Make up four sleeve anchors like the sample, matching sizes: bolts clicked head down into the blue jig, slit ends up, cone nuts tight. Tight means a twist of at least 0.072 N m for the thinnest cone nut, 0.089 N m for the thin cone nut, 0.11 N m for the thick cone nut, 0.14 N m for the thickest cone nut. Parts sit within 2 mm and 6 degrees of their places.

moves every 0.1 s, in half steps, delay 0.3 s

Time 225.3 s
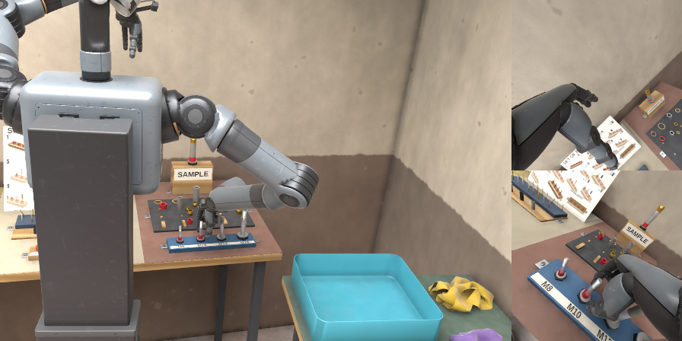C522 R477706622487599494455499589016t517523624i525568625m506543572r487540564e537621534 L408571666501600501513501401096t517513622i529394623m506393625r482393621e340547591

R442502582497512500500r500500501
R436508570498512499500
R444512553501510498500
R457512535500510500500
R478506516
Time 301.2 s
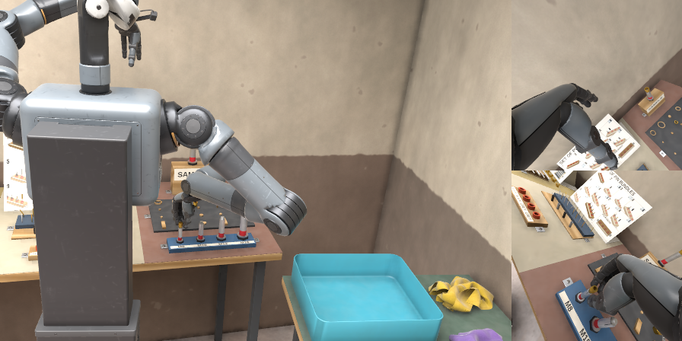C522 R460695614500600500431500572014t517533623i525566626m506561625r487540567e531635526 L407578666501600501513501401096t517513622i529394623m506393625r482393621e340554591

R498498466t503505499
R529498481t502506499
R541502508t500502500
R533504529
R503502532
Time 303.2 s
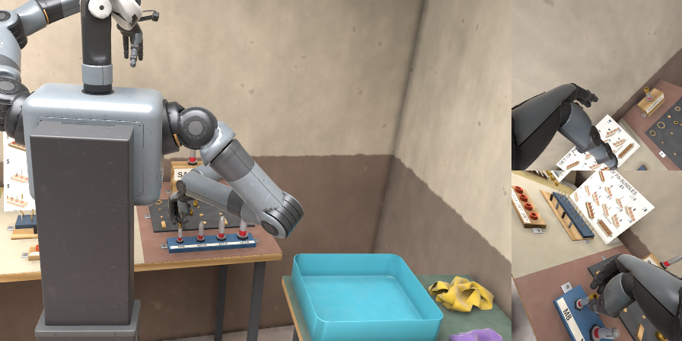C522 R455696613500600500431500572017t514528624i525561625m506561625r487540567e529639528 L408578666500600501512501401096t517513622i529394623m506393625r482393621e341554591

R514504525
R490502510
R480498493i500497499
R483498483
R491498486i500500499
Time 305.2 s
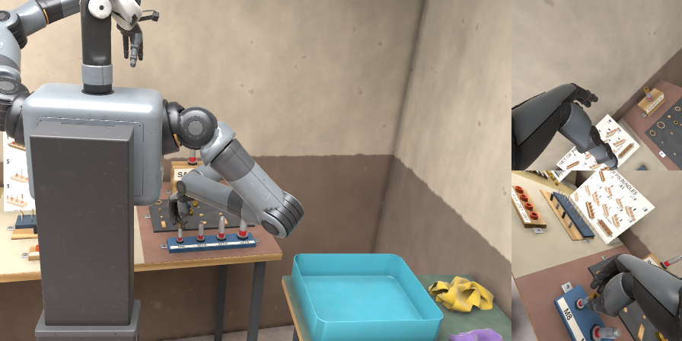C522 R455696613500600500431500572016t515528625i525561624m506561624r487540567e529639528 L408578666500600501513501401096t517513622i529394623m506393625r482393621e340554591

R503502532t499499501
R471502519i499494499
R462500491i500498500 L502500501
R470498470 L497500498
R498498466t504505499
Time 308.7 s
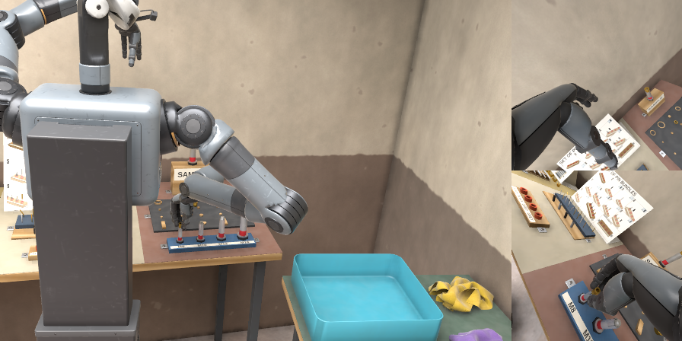C522 R459696611499600500431500572014t518533624i525563625m506564626r487540567e532634526 L407578666501600501513501401096t517513622i529394623m506393625r482393621e340554591

R468498469
R496498465t504504500
R529498481t504506499
R541500508t501502500
R535502531
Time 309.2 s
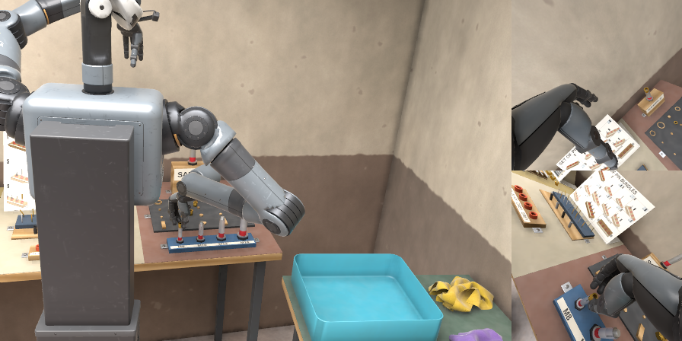C522 R455697613500600499431501572017t514528624i525561625m506561625r487540567e529638529 L408579667500600501512501401096t517513622i529394623m506393625r482393621e341554591

R505502534
R473502520
R460500490
R468498469
R496498465t504504499
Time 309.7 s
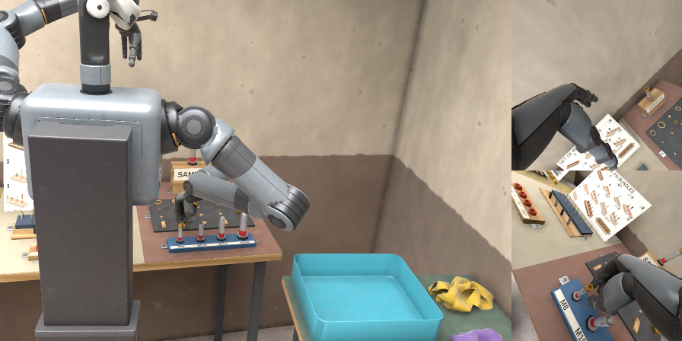C522 R460696615500600500431500572012t517533624i525562625m506561625r487540567e532635530 L408578666501600501513501401096t517513622i529394623m506393625r482393621e340554591

R529498481t504506499
R541502508t501502499
R535504531
R505502534t499499500
R471502519
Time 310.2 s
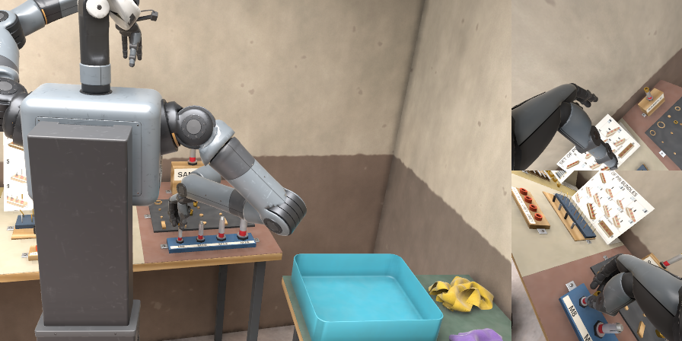C522 R457696611500600500431500572014t517533624i525561625m506564626r487540567e531635526 L407578666501600501513501401096t517513622i529394623m506393625r482393621e340554591

R460498490
R470498470
R496498465t504504500
R529498481t504506499
R541500508t501502500
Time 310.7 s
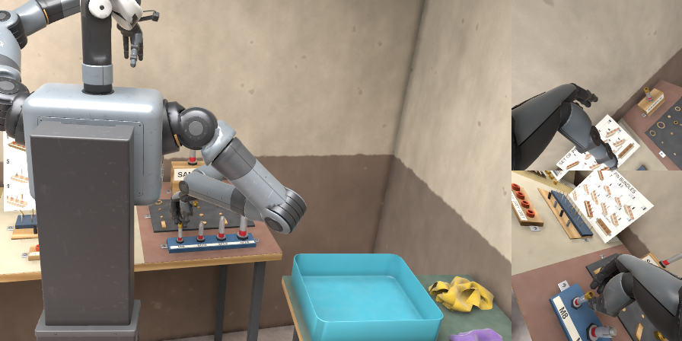C522 R457696615500600500431500572016t513529624i525561625m506561625r487540567e530637531 L409579667500600501513501401096t517513622i529394623m506393625r482393621e340554591

R533504529
R505502534
R473502520
R460500490
R468498469
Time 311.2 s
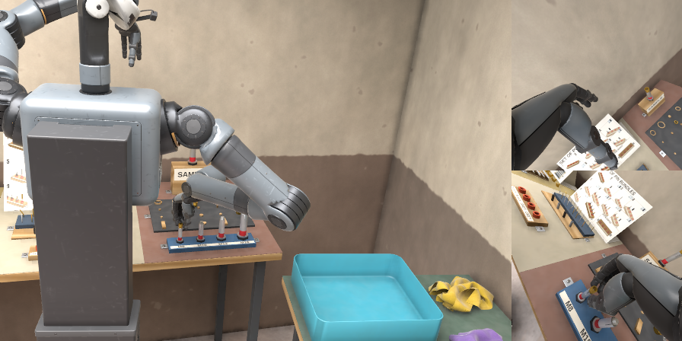C522 R460696614500600500431500572014t517533624i525566626m506561625r487540567e533633529 L407578666501600501513501401096t517513622i529394623m506393625r482393621e340554591

R496498465t504504499
R529496481t504506499
R541500508
R534504528t500501500
R514504528t499499500
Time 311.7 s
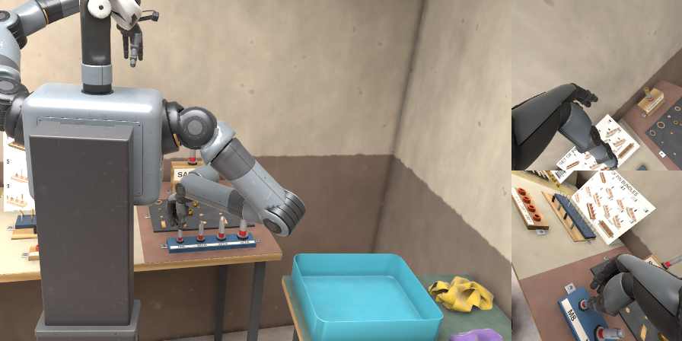C522 R455696612500600500431500572013t516531624i525561625m506561624r487540567e531637528 L408578666501600501512501401096t517513622i529394623m506393625r482393621e341554591

R490502510
R480498493i500497499
R483498483i500499500
R489500484
R496500492i500501500
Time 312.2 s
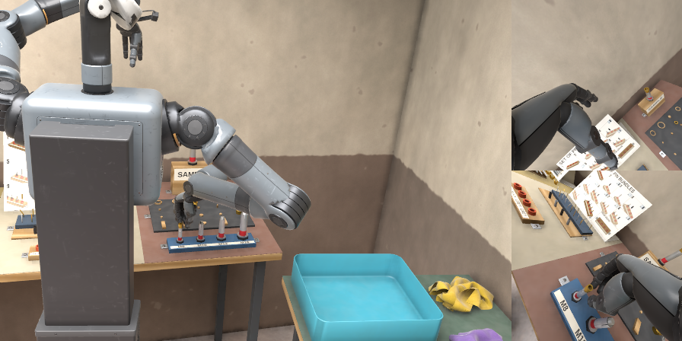C522 R460697615500600500431500572012t517533624i525561625m506561625r487540567e533634530 L408579667500600501513501401096t517513622i529394623m506393625r482393621e340554591

hold
hold
hold
hold
Rt500503500i500498500m500497500
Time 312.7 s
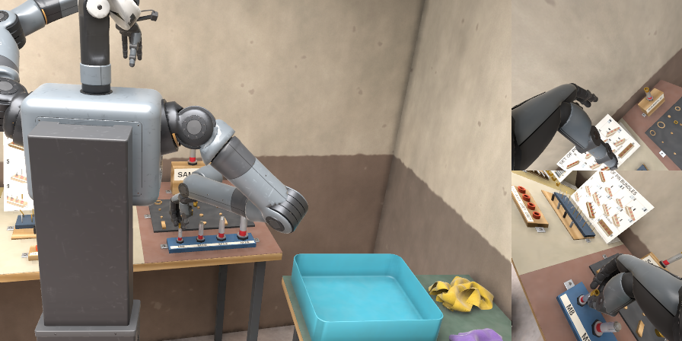C522 R457696612500600500431500572012t517532624i525561624m506561624r487540567e532635528 L408578666501600501513501401096t517513622i529394623m506393625r482393621e340554591

Rt500505500i500496500m500495500
Ri500496500m500495500
R502500501t500505500i500495500m500499500
Rt501505498i500498499m500498498
Rt502515494i499493497m500493496r500500498
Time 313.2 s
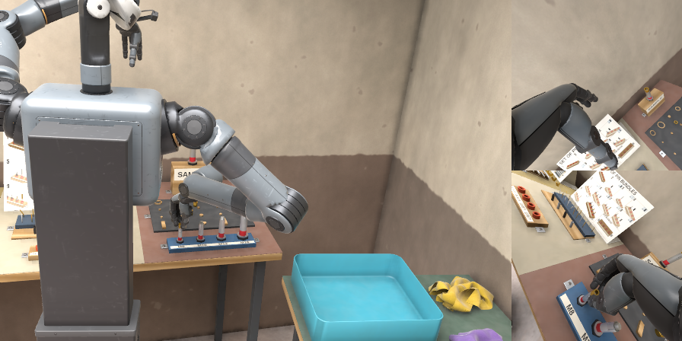C522 R457696612500600500431500572008t517534624i525560625m506559625r487540567e532635528 L408578666501600501513501401096t517513622i529394623m506393625r482393621e340554591

Rt502519492i499491496m500490495r500500497
Rt502518493m500491496
Rr500500497
Rm500493497r500500497
hold
Rr500500497
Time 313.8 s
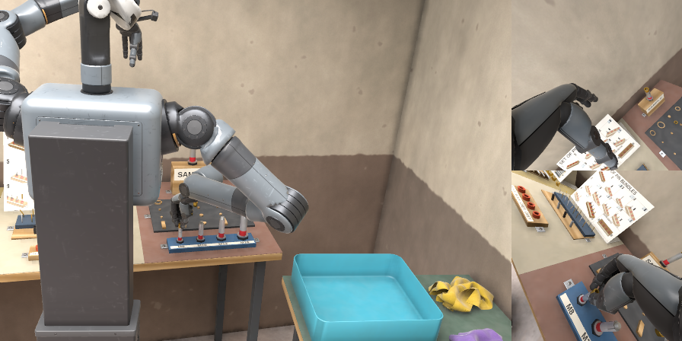C522 R458697612500600500431500572003t517538623i525558624m506556624r487540564e532635528 L408578666501600501513501401096t517513622i529394623m506393625r482393621e340554591

hold
hold
R500500500500502500500r500501497
R500500500500516500500
R500500500500530500500
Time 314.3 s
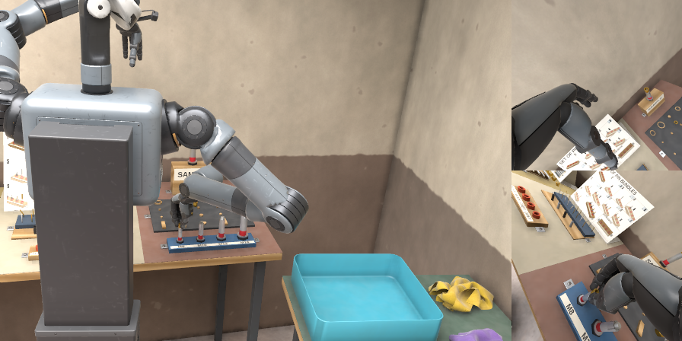C522 R458697612500600500431500572003t517538623i525558624m506556624r487541560e532635528 L408578666501600501513501401096t517513622i529394623m506393625r482393621e340554591

R500498500500536500500
R499500502501536498500i499491497r500501499
R499500502501538498500
R500498500500538500500t503518493i499491496
R499500502500536500500t503517494i499491497
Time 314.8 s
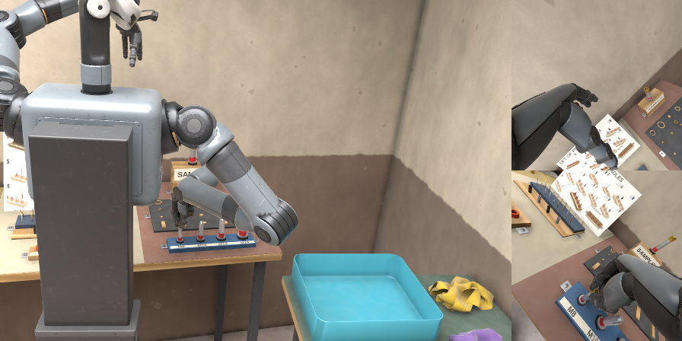C522 R457697612500600500448500586002t516538623i524558624m506556624r487542557e526641522 L408578666501600501513501401096t517513622i529394623m506393625r482393621e340554591

R499500502501536498500
R500498500501538498500t503518493i499491497
R500500500500538500500t504517494i499492497
R500500500500538500500
R500500500498534499500
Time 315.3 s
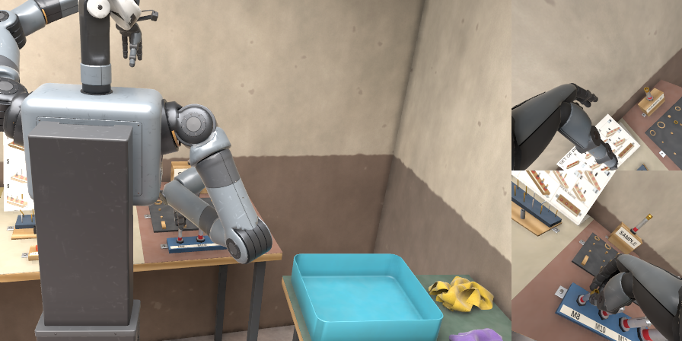C522 R457697612500600500481500598002t515537623i524557624m506556624r486542556e511649513 L408578666501600501513501401096t517513622i529394623m506393625r482393621e340554591

R500500500498520499500
R500498500500508500500t505518493i499491496m500492496
Rt506520492i499490496m500491496
Rt507523490i499489495m500490495
R500498500500502500500t507525489i499488495m500489494
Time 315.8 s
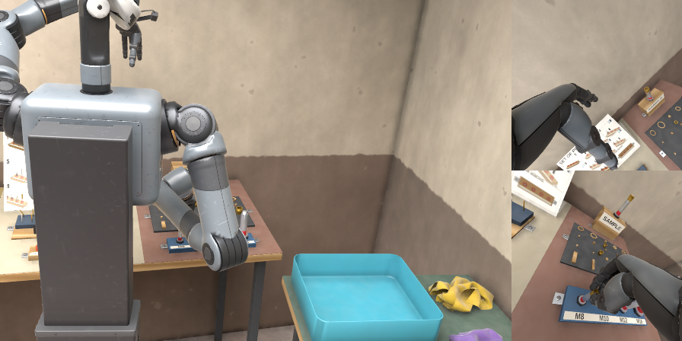C522 R457697613500600500508500600003t514537623i524557624m506556624r486542556e498654509 L408578666501600501513501401096t517513622i529394623m506393625r482393621e340554591

R500498500500514500500
R500498500500528500500
R500498500500534500500t508524489m500489495
R499498502501536498500e470512507
R499498502501536498500e487512520
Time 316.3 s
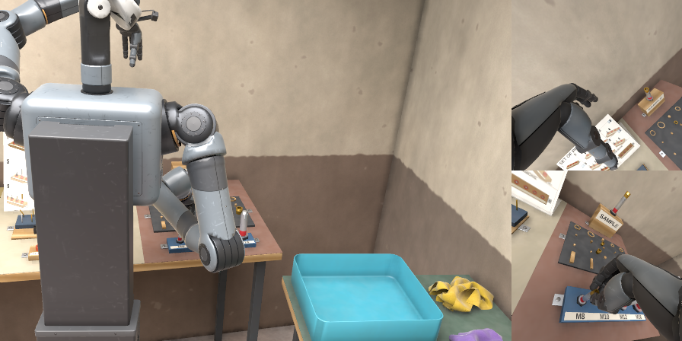C522 R457697612500600500516500599002t514538623i524557624m506556624r486542556e495655509 L408578666501600501513501401096t517513622i529394623m506393625r482393621e340554591

R499498502500532500500e495510524
R499498502500520500500i499487495m500492496
hold
hold
hold
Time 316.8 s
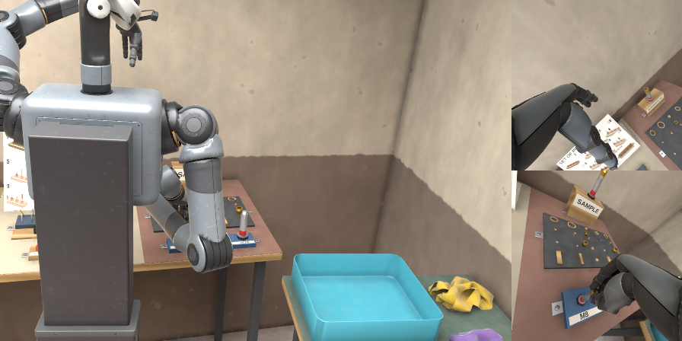C522 R457697612500600500545500589001t514538622i524558624m506553623r486542556e489657511 L408578666501600501513501401096t517513622i529394623m506393625r482393621e340554591

Rt507518493i499489496m500494497
Rt502506498i500496499m500498499
Rt500499500i500501500m500501500
Rt500499500i500501500m500501500
Rt500499500i500502500m500502500
Rt501499500i500502500m500503500
